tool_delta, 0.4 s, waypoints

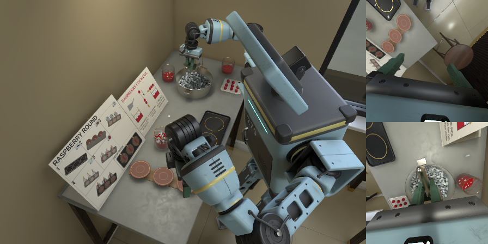R 45 910 1246, -5 99 -13, -92 0 38, 15. L 5 721 440, 0 100 0, 21 0 -98, 110. Base. Camera 1970, 1 74 68, 100 -1 0

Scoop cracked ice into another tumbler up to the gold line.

R517495478500522500485 L500500501 B500500500
